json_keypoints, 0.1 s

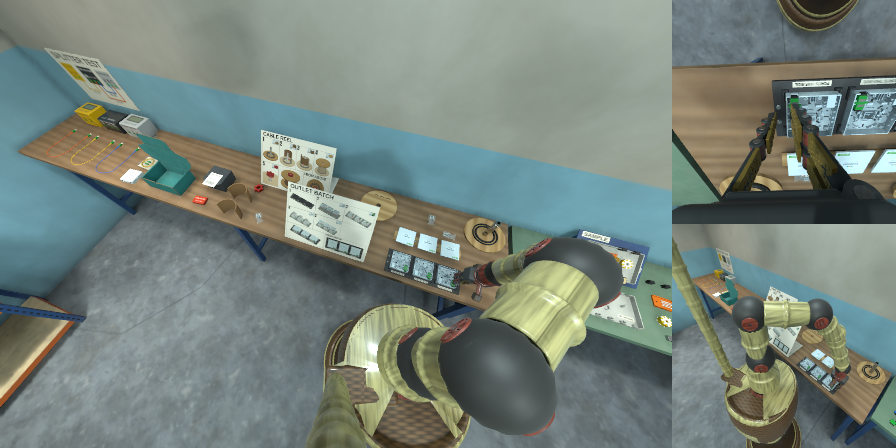R 337 -352 897, 19 -6 -98, 31 95 0, 24. Base. Camera 39 190 1881, 50 1 -86, 3 -100 0
{"arm": {"points": [313.4, -344.5, 1014.9, 330.1, -372.3, 897.4, 343.4, -330.9, 897.5]}, "base": [0.0, 0.0, 0.000]}

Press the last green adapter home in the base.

{"arm": {"points": [312.9, -344.4, 1006.8, 330.4, -372.7, 889.5, 343.8, -331.2, 889.6]}, "base": [-0.1, -0.1, 0.000]}
